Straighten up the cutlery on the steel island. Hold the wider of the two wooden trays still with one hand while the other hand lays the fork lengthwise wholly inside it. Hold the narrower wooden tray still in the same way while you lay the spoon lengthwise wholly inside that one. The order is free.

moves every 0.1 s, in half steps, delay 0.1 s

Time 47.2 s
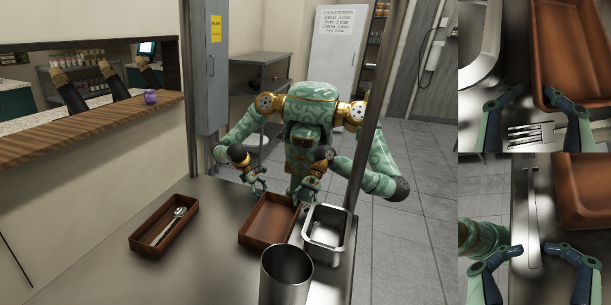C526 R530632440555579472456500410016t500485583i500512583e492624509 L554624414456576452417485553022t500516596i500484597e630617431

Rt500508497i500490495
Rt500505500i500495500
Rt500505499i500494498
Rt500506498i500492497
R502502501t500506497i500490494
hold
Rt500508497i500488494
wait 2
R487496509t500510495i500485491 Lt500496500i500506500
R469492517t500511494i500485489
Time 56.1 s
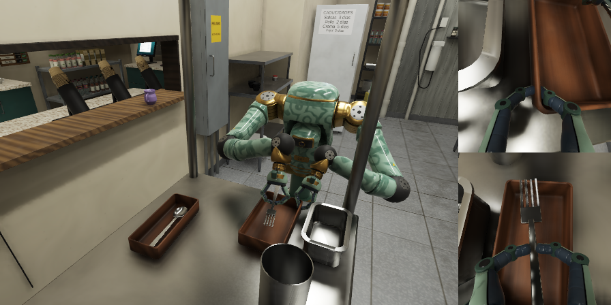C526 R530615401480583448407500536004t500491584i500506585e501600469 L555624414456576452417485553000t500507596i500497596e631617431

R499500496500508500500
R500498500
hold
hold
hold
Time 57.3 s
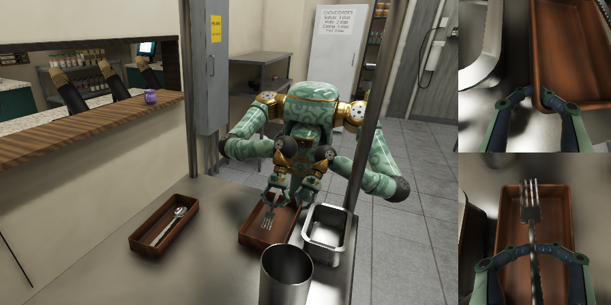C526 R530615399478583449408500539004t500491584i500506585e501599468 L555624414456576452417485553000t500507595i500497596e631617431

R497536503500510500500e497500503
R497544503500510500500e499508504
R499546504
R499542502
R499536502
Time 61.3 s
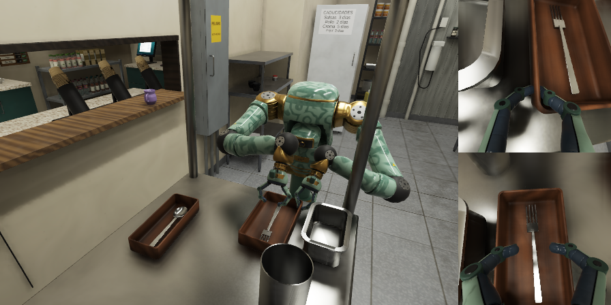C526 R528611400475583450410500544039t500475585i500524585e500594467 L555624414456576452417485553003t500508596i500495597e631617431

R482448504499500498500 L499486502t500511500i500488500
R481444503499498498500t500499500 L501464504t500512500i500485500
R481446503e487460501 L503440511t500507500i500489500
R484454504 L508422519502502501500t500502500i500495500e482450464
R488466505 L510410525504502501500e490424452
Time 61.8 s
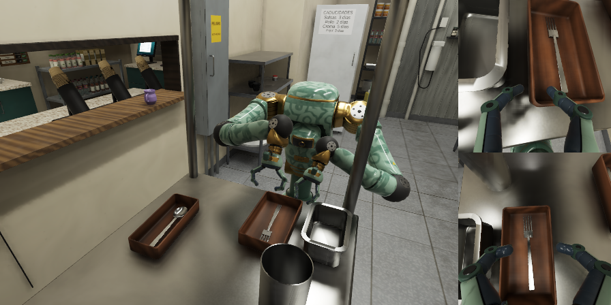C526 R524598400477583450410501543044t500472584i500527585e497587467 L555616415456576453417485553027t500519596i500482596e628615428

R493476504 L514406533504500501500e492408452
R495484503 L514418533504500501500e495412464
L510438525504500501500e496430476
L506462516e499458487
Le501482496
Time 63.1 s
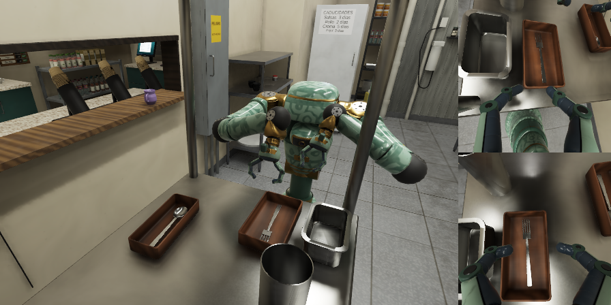C526 R522594400477583450410501543044t500472584i500527585e496583467 L558594422455577456417482553026t500519596i500482597e626592417

L499498502
hold
hold
hold
hold
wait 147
done
